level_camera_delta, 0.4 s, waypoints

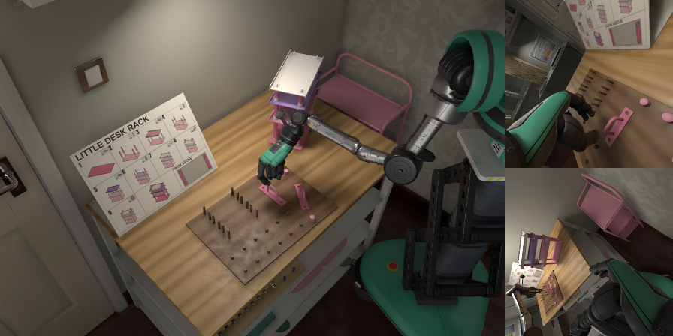R 773 898 1157, -86 13 -50, -26 72 64, 96, tips 15 -12 123, 21 106 124, 4 106 125, -13 107 122, -28 104 102. L 55 1047 912, 9 96 -25, 90 3 44, 25, tips 15 -27 124, 23 -67 125, 6 -67 125, -10 -40 66, -21 -39 59. Base. Camera 1152, -1 74 68, 100 1 0

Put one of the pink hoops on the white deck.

Rt500500500 L488506493521468520501t500500500i500500500m500500500l500500500 B500500500
